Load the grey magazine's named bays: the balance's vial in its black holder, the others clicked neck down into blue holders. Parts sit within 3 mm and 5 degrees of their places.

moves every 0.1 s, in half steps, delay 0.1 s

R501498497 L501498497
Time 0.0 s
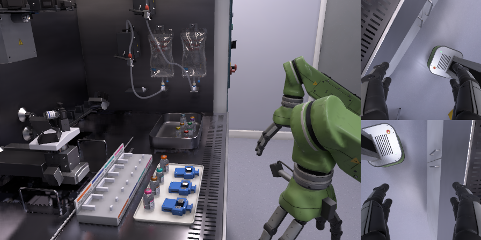C520 R576604454490599492402491515126t518426647i518574647m482574647r482426647e636572412 L553604359502600509591495540126t518574647i518426647m482426647r482574647e616572324

B501497498
B505488492
R503500501 L503500501 B509476484
B513465476
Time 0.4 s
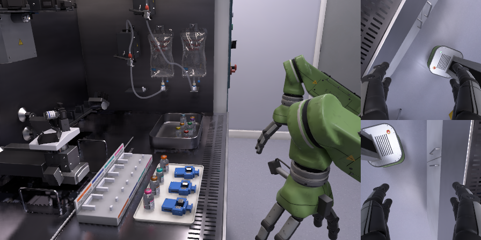C520 R577604457489599493402491517126t518426647i518574647m482574647r482426647e636572414 L551604362501600510592495539126t518574647i518426647m482426647r482574647e615571326

B517457470
B519450466
B520447463
B520447463
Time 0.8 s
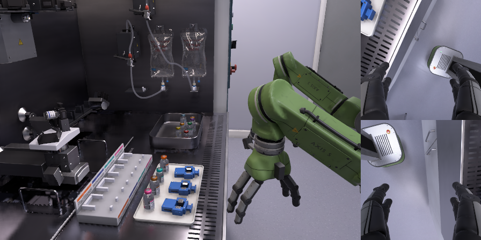C520 R577605486489599493404491526126t518426647i518574647m482574647r482426647e632572434 L543605394503600509595495530126t518574647i518426647m482426647r482574647e604572349

B519449465
B517453468
B514461473
B511471479
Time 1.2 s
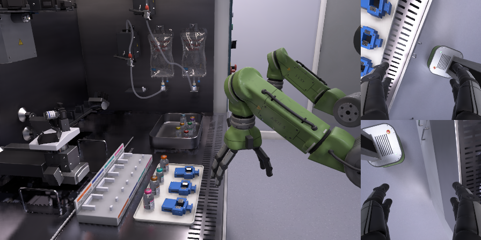C520 R581605516488599494407491536126t518426647i518574647m482574647r482426647e631572459 L538605428504600508598495520126t518574647i518426647m482426647r482574647e594572377

B507482487
hold
hold
hold
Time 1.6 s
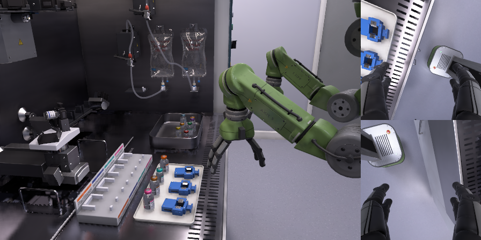C520 R583605525488599494408491539126t518426647i518574647m482574647r482426647e632572469 L537605438504600508598495517126t518574647i518426647m482426647r482574647e591572388

hold
hold
hold
hold
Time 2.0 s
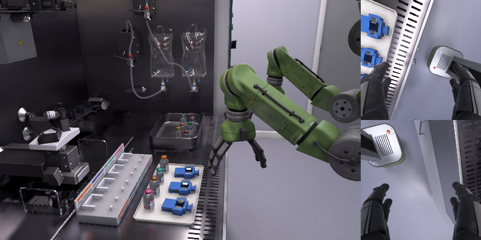C520 R583604524488599495408491539126t518426647i518574647m482574647r482426647e631572469 L537604437504600508598495517126t518574647i518426647m482426647r482574647e590572388

hold
hold
hold
R508492516512494497500t500503500i500497500m500497500r500503500 L484494486499504510500t500497500i500504500m500504500r500496500
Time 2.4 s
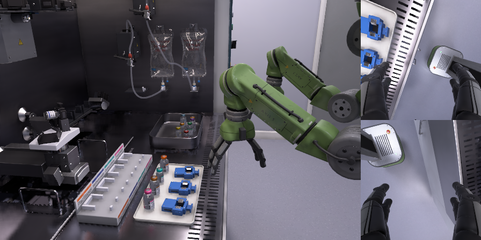C520 R583604524488599495408491539126t518426647i518574647m482574647r482426647e631572469 L537604438504600508598495517126t518574647i518426647m482426647r482574647e591572388

R515486540528488492500t500509500i500491500m500491500r500509500 L462488477494510520500t500491500i500509500m500509500r500491500
R521474567548480482500t500512500i500489500m500489500r500512500 L436482458486516535500t500488500i500512500m500512500r500488500
R527466589561472473500t500510500i500489500m500489500r500511500 L417476439481522545500t500490500i500511500m500511500r500489500
R524460598569468466500t500507500i500489500m500489500r500511500 L409472427476524548500t500493500i500511500m500511500r500489500
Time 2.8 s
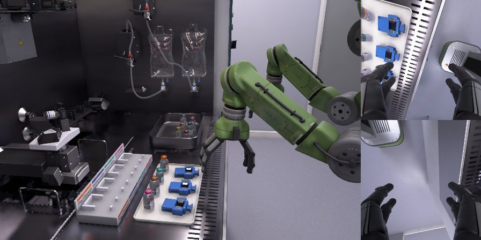C520 R587601536496598520404491525110t518437647i518563647m482563647r482437647e631574469 L526602431485599502599515507110t518563647i518437647m482437647r482563647e590573388

R516456596571468463500t500505500i500489500m500489500r500511500 L409470422469524548500t500494500i500511500m500511500r500489500
R499452588572466460500t500505500i500489500m500489500r500511500e498532489 L411470419463522547500t500495500i500511500m500511500r500489500e501510494
R482452580571464458500t500506500i500496500m500496500r500504500e503514489 L416470415459522544500t500494500i500504500m500504500r500496500e510520482
R459456563568462458500t500507500i500496500m500496500r500504500 L420468411451524542500t500493500i500504500m500504500r500496500
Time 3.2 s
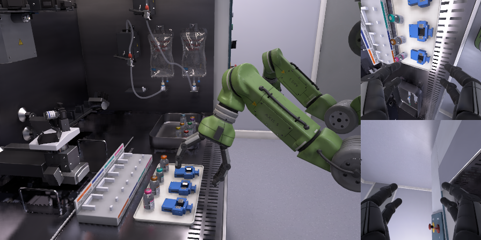C520 R588591558510574566401513500089t518445647i518550647m482550647r482450647e629581469 L505595413453587485588545483089t518555647i518450647m482450647r482550647e591576385

R439460543565458457500t500501500i500499500m500499500r500501500 L423466407443524541500t500499500i500501500m500501500r500499500
R417470521561454457500t500507500i500483499m500483499r500517499 L427464406435524536500t500493500i500518499m500518499r500482499
R402478502557452459500t500500499i500499500m500499500r500501500 L434464407427526534500t500500499i500501500m500501500r500499500
R396470480554454466500t500503500i500497500m500497500r500503500 L447476415420528527500t500497500i500502500m500502500r500498500
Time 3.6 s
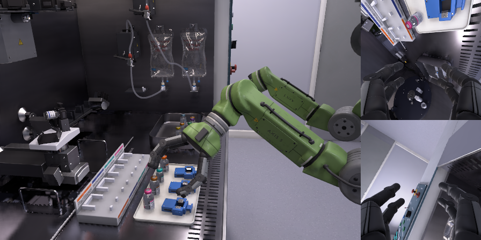C520 R573582568502535594413547484074t518451647i518541647m482541647r482459647e630586466 L488587392428559463568550446073t518548647i518459647m482459647r482541647e593582381

R398458462551454475500t500501500i500506500m500506500r500493500 L458486425416526520500t500499500i500493500m500493500r500507500
R403454447548456479500 L469478435415524518500
R409456437547460478500 L479462444414524516500
R412460428547462478500 L492452453412520515500
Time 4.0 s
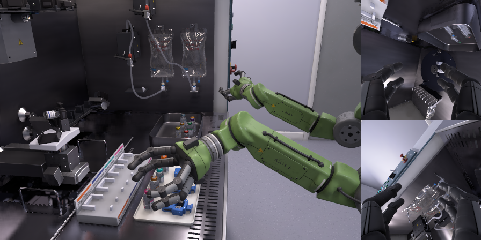C520 R550573559475501597431570481077t518452647i518546647m482546647r482454647e632590463 L478581376414521454549512414077t518547647i518454647m482454647r482546647e599588375

R417466420546464479500 L502452461411516513500
R423474411545466477500 L512454471412512510500
R427480406545466477500 L521462477410506507500
R433486400545468477500 L525470484411502504500
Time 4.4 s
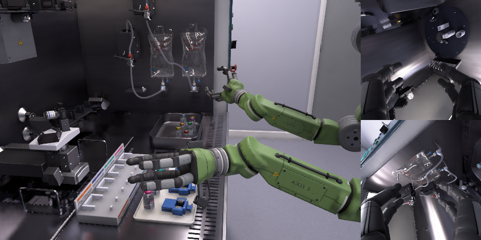C520 R532565541450477583448585492078t518453647i518546647m482546647r482453647e634593462 L479569369409487461540457419078t518547647i518453647m482453647r482547647e606592369

R438494397543470475500 L527480490408500501500e540506482
R443504394543470475500 L530492495409496498500
R448510391542470476500 L532502499411494497500
R454518392539472476500 L531512500413492493500
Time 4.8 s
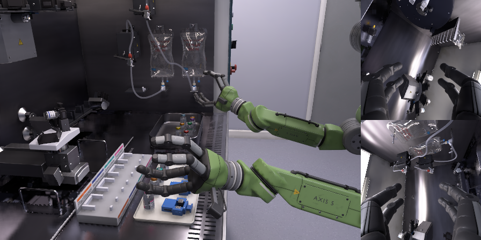C520 R518565518429465561464593511078t518453647i518546647m482546647r482453647e637595461 L485565368409467477539415465078t518547647i518453647m482453647r482547647e615594365

R459522396537476477500 L528520499416490491500
R472520418532480483500 L523520500436492493500
R484514444521486489500 L516514499459494495500
R494508471510492494500 L509506499480496498500
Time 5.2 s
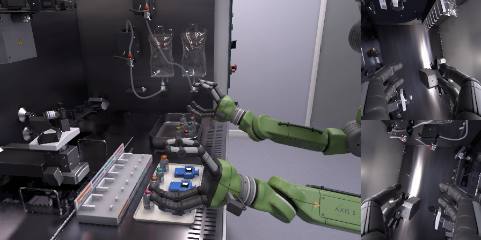C520 R510569498416464540475592530078t518453647i518546647m482546647r482453647e639597461 L490569368407465490533407517078t518547647i518453647m482453647r482547647e623595363

L503502501493500500500
hold
hold
hold
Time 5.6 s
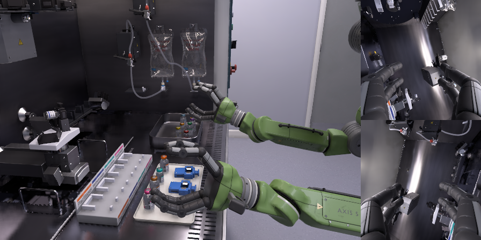C520 R510570495414465537476592532078t518453647i518546647m482546647r482453647e640597461 L490570368407465491533408523078t518547647i518453647m482453647r482547647e624596363

hold
L504496500
R504496500 L506496501
hold
hold
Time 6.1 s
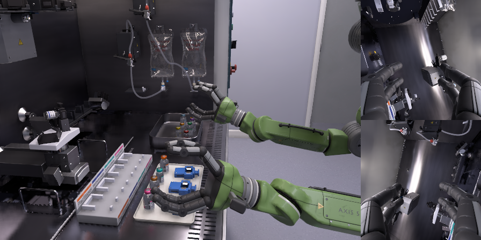C520 R510569495414464537476592532078t518453647i518546647m482546647r482453647e640597461 L490569369407465491532408523078t518547647i518453647m482453647r482547647e625596363

L502498499
hold
R496502490505496497500 L500502507493502497500
R486508478513490487500 L495508522485508491500
R479514459526480474500 L494516544468520482500
R474524436541470460500 L499524562451530474500
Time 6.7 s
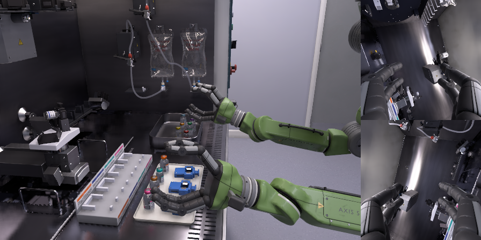C520 R508570493411467532478591535078t518453647i518546647m482546647r482453647e640597461 L489570371405468496530408527078t518547647i518453647m482453647r482547647e625595363

R478530424550464452500 L506530567439534470500
R492532420555460449500 L519534568432536467500
R505524421559460451500 L530524564429536469500
R517512428562462452500 L539510556427536475500
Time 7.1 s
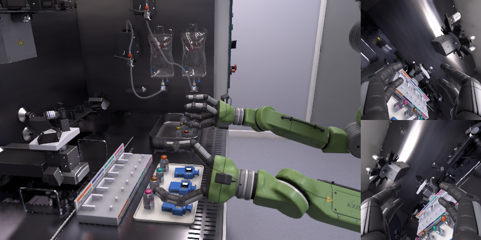C520 R503577477400492501494578563078t518453647i518546647m482546647r482453647e640598460 L490578386404494527521421558078t518547647i518453647m482453647r482547647e626597363

R525506442565464452500 L544504543426534476500e473490503
R531508459564470451500 L542508530424530472500
R533510482564480448500 L538512512424524469500
R536510505565490445500 L535510492424516470500
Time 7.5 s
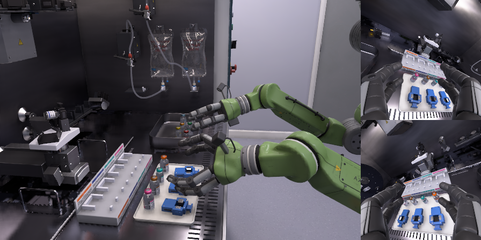C520 R508581464407531482496542591078t518453647i518546647m482546647r482453647e635594461 L499581397415532541526458587078t518547647i518453647m482453647r482547647e621594364

R534498521554498454500 L532498483434510478500
R528480522537502472500 L523486481455504485500
R520478516522504486500 L515484486474500493500
L507490493
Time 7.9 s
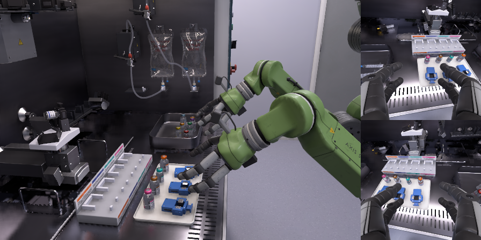C520 R515582467421562498501504600078t518453647i518546647m482546647r482453647e626589462 L505583394426562525529496596078t518547647i518453647m482453647r482547647e613589365

R503496501
hold
hold
hold
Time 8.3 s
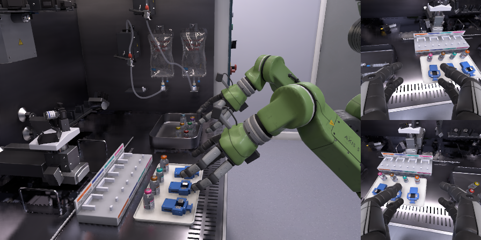C520 R516581468423564501502500600078t518453647i518546647m482546647r482453647e625588462 L506582393426564522529500596078t518547647i518453647m482453647r482547647e612588366

hold
R502500499 L503500501
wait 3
B503499501
B511499503
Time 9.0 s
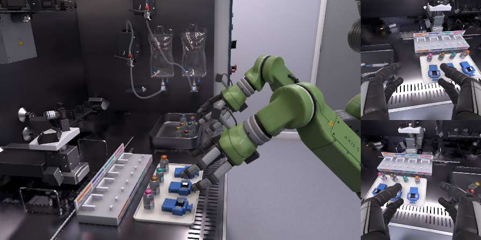C520 R516581468423564501502500600078t518453647i518546647m482546647r482453647e625588462 L506582393426564522529500596078t518547647i518453647m482453647r482547647e612588366

L498500501 B522498505
L494504501499500498500 B533496508
L489506502 B542495510
B548495512
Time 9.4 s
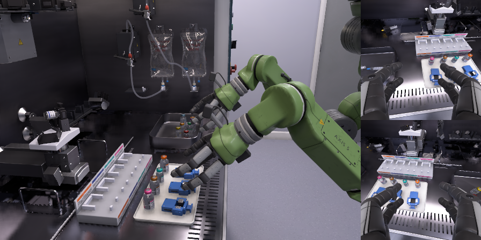C520 R508580468422563500500500600078t518453647i518546647m482546647r482453647e616588464 L499581393426564521527500596078t518547647i518453647m482453647r482547647e604588367

B551495513
B551495513
B548495512
B543496510
